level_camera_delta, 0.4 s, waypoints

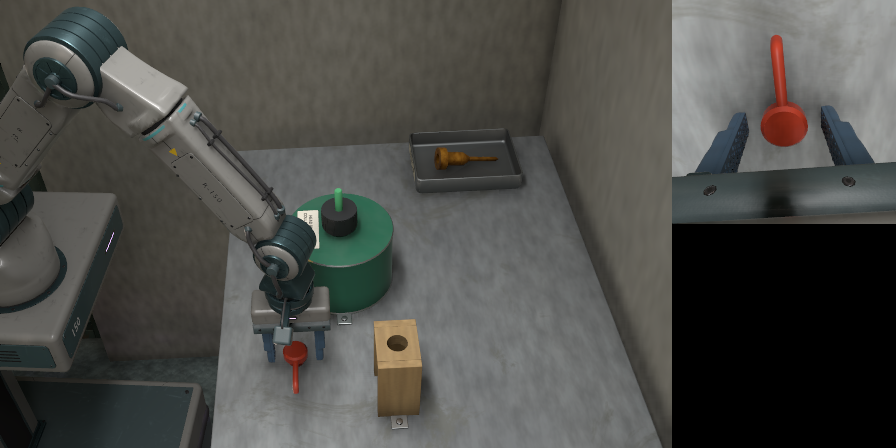R -95 970 764, -1 100 0, -100 -1 -4, 62. Camera 993, -2 68 73, 100 3 0

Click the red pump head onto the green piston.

R500502500500500500460
